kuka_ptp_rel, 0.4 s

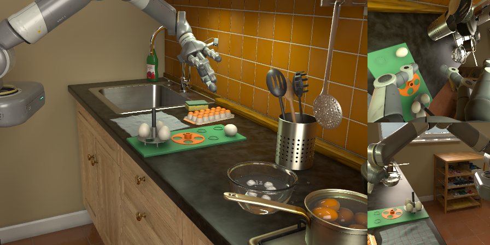R joints -8 50 38 78 132 -97 2, 739 178 213, 44 -58 -68, -11 -79 60, 52, tips 0 -39 176, 30 125 157, 0 37 178, -30 125 157. Torso joints 844. Base. Camera 584 -1237 514, 4 95 -30, 100 -4 1

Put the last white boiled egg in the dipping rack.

PTP_REL {A1 -7.88, A2 11.01, A3 -8.88, A4 -19.20, A5 4.97, A6 -1.48, A7 28.21}
GRIP(52.6)
